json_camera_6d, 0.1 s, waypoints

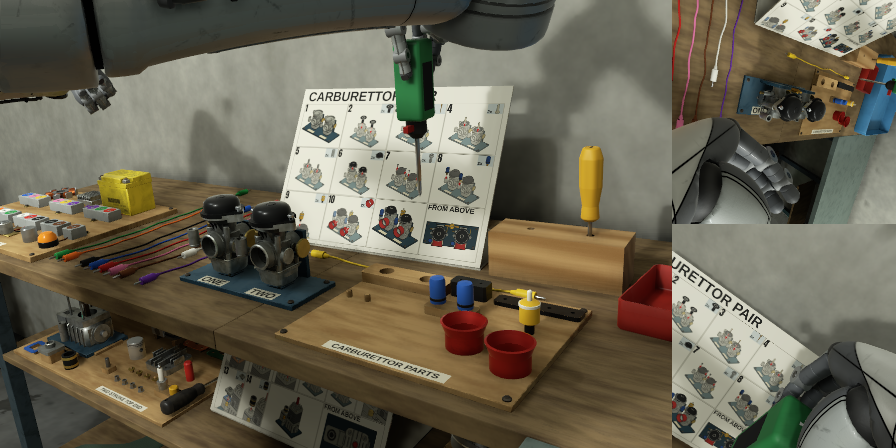R 108 -215 880, 9 95 30, 59 -29 75, 35, tips 14 22 134, 27 73 135, 7 74 135, -11 47 60. L -409 -249 1067, 26 9 -96, -54 -81 -22, 22, tips 15 -31 134, 25 -69 136, 6 -70 135, -11 -70 131. Base. Camera 1204, -8 -95 -30
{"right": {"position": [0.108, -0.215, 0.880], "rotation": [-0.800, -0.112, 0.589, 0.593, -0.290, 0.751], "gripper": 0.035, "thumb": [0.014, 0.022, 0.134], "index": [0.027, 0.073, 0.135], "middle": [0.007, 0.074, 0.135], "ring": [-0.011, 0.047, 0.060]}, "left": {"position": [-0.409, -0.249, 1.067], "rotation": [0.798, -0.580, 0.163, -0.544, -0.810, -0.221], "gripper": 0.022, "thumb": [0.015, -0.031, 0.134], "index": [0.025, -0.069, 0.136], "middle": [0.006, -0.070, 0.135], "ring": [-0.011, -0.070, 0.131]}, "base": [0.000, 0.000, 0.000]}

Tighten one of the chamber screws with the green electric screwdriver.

{"right": {"position": [0.077, -0.217, 0.878], "rotation": [-0.815, -0.107, 0.569, 0.573, -0.292, 0.765], "gripper": 0.021, "thumb": [0.020, 0.071, 0.113], "index": [0.023, 0.048, 0.126], "middle": [0.006, 0.050, 0.124], "ring": [-0.011, 0.047, 0.060]}, "left": {"position": [-0.409, -0.249, 1.066], "rotation": [0.800, -0.580, 0.154, -0.543, -0.808, -0.228], "gripper": 0.022, "thumb": [0.015, -0.032, 0.135], "index": [0.025, -0.069, 0.136], "middle": [0.006, -0.070, 0.135], "ring": [-0.011, -0.071, 0.131]}, "base": [0.000, -0.001, 0.001]}
